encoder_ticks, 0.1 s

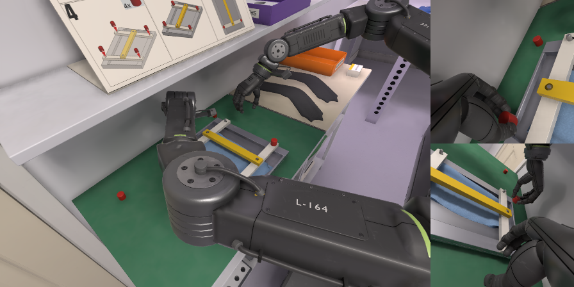R joints 107 39 -118 88 123 -39 -31, 576 -114 85, 0 0 -100, 44 90 0, 36, tips 13 15 104, 18 64 105, 3 63 105, -11 64 102, -23 66 92. L joints 91 28 -100 70 85 -45 14, 669 98 62, 1 1 -100, -85 53 -1, 13, tips 13 -26 104, 18 -51 105, 4 -51 106, -11 -46 102, -24 -48 92. Torso joints 621. Base. Camera 234 429 522, 50 -53 -69, -76 -65 -6
3261,2488,703,3050,3444,1603,1700,36,13,15,104,18,64,105,3,63,105,-11,64,102,-23,66,92,3087,2369,908,2850,3017,1540,2205,13,13,-26,104,18,-51,105,4,-51,106,-11,-46,102,-24,-48,92,621,0,0,2048

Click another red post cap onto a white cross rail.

3260,2488,703,3049,3443,1603,1700,36,13,15,104,18,64,105,3,63,105,-11,64,102,-24,65,92,3106,2466,891,2973,3000,1540,2236,0,14,-38,100,17,-43,103,3,-48,104,-11,-46,102,-24,-48,92,621,0,0,2048
